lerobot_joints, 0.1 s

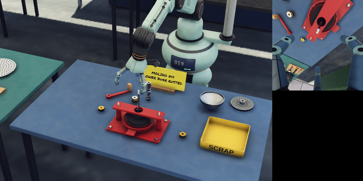R joints 3 50 49 -13 78 -2, 647 -89 1047, -5 -22 -97, 100 3 -5, 122, tips 0 -70 147, 60 34 147, -60 35 147. Torso joints 308. Base. Camera 2041 475 2047, -77 -30 -57, -36 93 0
{"j1.pos": 2.9, "j2.pos": 49.6, "j3.pos": 49.2, "j4.pos": -12.9, "j5.pos": 78.1, "j6.pos": -2.1, "grip.pos": 86, "thumb_x.pos": 0.0, "thumb_y.pos": -69.5, "thumb_z.pos": 146.9, "index_x.pos": 59.6, "index_y.pos": 34.4, "index_z.pos": 146.6, "middle_x.pos": -59.6, "middle_y.pos": 34.6, "middle_z.pos": 146.8, "t1.pos": 308.0, "forward.pos": 0.0, "left.pos": 0.0, "turn_left.pos": 0.0}

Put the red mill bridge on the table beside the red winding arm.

{"j1.pos": 0.9, "j2.pos": 52.8, "j3.pos": 46.6, "j4.pos": -13.6, "j5.pos": 78.5, "j6.pos": 1.9, "grip.pos": 86, "thumb_x.pos": 0.0, "thumb_y.pos": -69.7, "thumb_z.pos": 146.9, "index_x.pos": 59.8, "index_y.pos": 34.7, "index_z.pos": 146.6, "middle_x.pos": -59.9, "middle_y.pos": 34.9, "middle_z.pos": 146.7, "t1.pos": 308.0, "forward.pos": -0.1, "left.pos": 0.0, "turn_left.pos": 0.0}
